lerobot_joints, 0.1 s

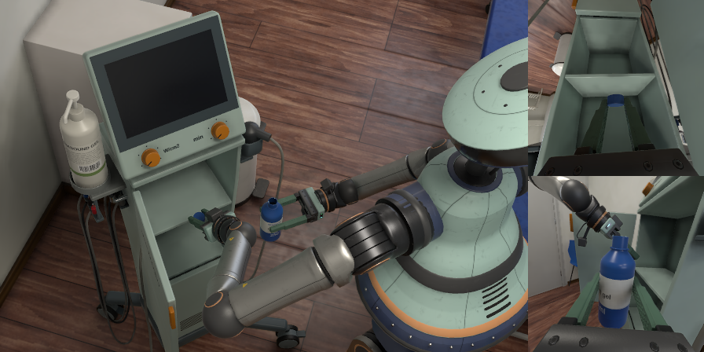R joints 42 -2 -102 36 24 47 -152, 408 184 850, 14 99 -3, 99 -14 0, 53. L joints 18 62 -57 105 -6 -42 84, 490 343 869, 78 7 -62, -10 99 -2, 28. Torso joints 448. Camera -436 805 2414, 49 -35 -80, -51 -86 5
{"right_j1.pos": 42.0, "right_j2.pos": -2.4, "right_j3.pos": -102.3, "right_j4.pos": 36.2, "right_j5.pos": 23.6, "right_j6.pos": 47.0, "right_j7.pos": -152.0, "right_grip.pos": 67, "left_j1.pos": 18.5, "left_j2.pos": 62.3, "left_j3.pos": -56.8, "left_j4.pos": 105.2, "left_j5.pos": -6.0, "left_j6.pos": -42.3, "left_j7.pos": 84.3, "left_grip.pos": 35, "t1.pos": 448.0}

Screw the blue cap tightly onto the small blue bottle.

{"right_j1.pos": 42.0, "right_j2.pos": -2.3, "right_j3.pos": -102.3, "right_j4.pos": 36.4, "right_j5.pos": 23.7, "right_j6.pos": 46.9, "right_j7.pos": -152.1, "right_grip.pos": 60, "left_j1.pos": 19.0, "left_j2.pos": 66.3, "left_j3.pos": -57.9, "left_j4.pos": 114.1, "left_j5.pos": -3.8, "left_j6.pos": -41.6, "left_j7.pos": 79.2, "left_grip.pos": 29, "t1.pos": 448.1}
